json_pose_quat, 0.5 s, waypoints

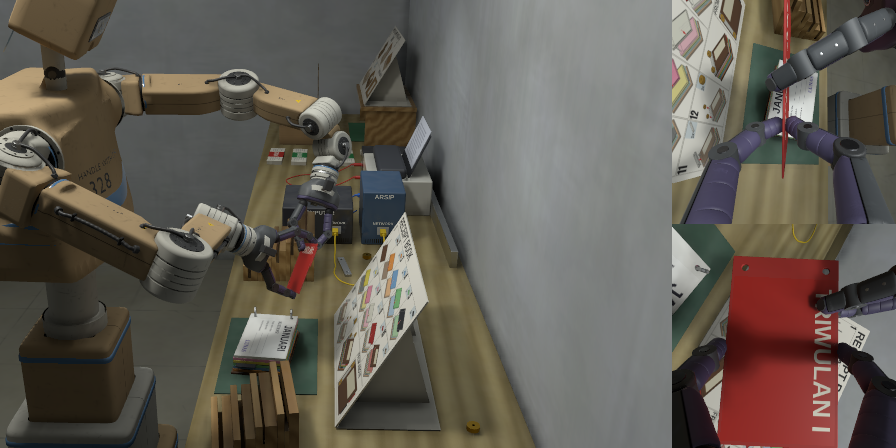R 469 36 194, 70 47 -54, 35 44 83, 101, tips 0 -61 146, 0 56 146. L 477 95 212, -22 -60 -77, -93 -10 35, 0, tips 0 8 145, 0 -7 146. Base. Camera 510 -1379 859, 2 93 -37, 100 -1 2
{"right": {"position": [0.469, 0.036, 0.194], "rotation": [0.262, 0.347, 0.806, 0.401], "gripper": 0.101, "thumb": [0.000, -0.061, 0.146], "index": [0.000, 0.056, 0.146]}, "left": {"position": [0.477, 0.095, 0.212], "rotation": [0.322, 0.733, -0.589, 0.106], "gripper": 0.000, "thumb": [0.000, 0.008, 0.145], "index": [0.000, -0.007, 0.146]}, "base": [0.000, 0.000, 0.000]}

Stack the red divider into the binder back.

{"right": {"position": [0.469, 0.035, 0.194], "gripper": 0.086, "thumb": [0.000, -0.058, 0.147], "index": [0.000, 0.051, 0.147]}, "left": {"position": [0.477, 0.096, 0.212], "gripper": 0.014, "thumb": [0.000, 0.016, 0.146], "index": [0.000, -0.015, 0.146]}}
